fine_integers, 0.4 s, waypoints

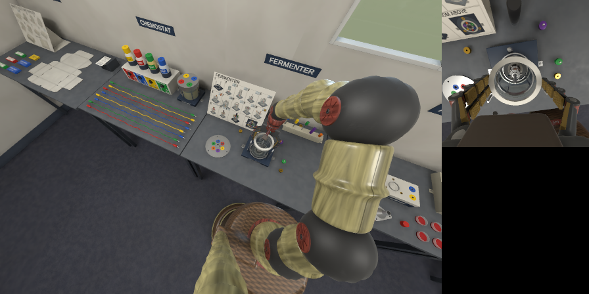R 517 150 936, 0 0 -100, -15 -99 0, 117. Base. Camera 34 218 1722, 40 17 -90, 40 -92 0
51708,15039,93629,31309,-2427,-32,11666,0,0,0

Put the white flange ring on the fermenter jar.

51729,15102,93390,31310,-2427,-34,11397,0,-4,2
